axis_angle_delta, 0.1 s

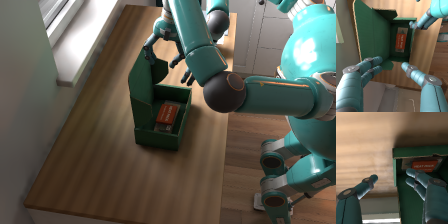R 471 1 135, 36 -2 -93, 7 100 0, 62, tips 0 -40 146, 12 39 147, -12 39 147. L 534 148 297, 20 -1 -98, -98 6 -20, 42, tips 0 30 145, 12 -29 147, -12 -29 146. Base. Camera 363 1001 951, 13 -70 -71, -99 -17 -1

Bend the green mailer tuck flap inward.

right position: 1.0 0.6 -2.5; rotation: 0.00 0.00 1.00 0.5; gripper: 5.2; thumb: 0.0 0.4 0.0; index: 0.0 -0.4 0.0; middle: 0.0 -0.4 0.0
left position: 2.6 -0.3 1.0; rotation: -0.99 -0.17 0.00 0.5; gripper: 1.9; thumb: 0.0 -1.2 0.0; index: 0.0 1.2 0.0; middle: 0.0 1.2 0.0
base: 0.0 0.0 0.0
